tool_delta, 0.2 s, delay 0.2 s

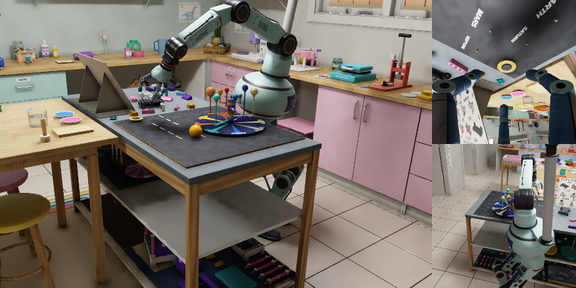R -288 437 1860, -49 87 10, -61 -26 -74, 87, tips 0 -52 147, 44 26 147, -45 26 147. Base. Camera 1331, 1 34 94, 100 -2 0

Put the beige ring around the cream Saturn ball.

R485519571495493495501t500500500i500500500m500500500
